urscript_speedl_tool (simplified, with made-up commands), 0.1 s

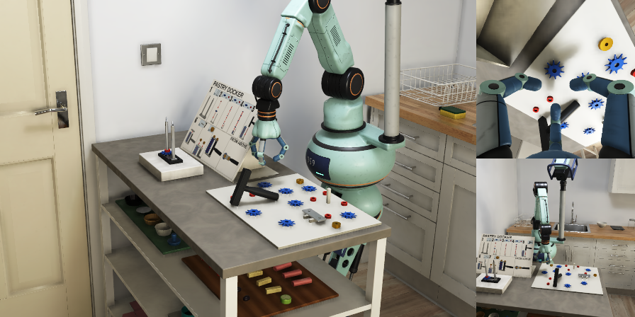R 100 761 2122, 1 100 1, 67 0 -74, 48, tips 0 -32 133, 27 16 133, -28 16 133. Base. Camera 1717, 0 33 94, 100 -1 0

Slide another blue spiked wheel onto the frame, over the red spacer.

speedl(in_tool([-0.003, 0.006, 0.183, 0.00, 0.00, 0.00]), a=5)
rq_move(169)
set_thumb([0.000, 0.000, 0.000])
set_index([0.000, 0.000, 0.000])
set_middle([0.000, 0.000, 0.000])
set_base([0.000, 0.000, 0.00])
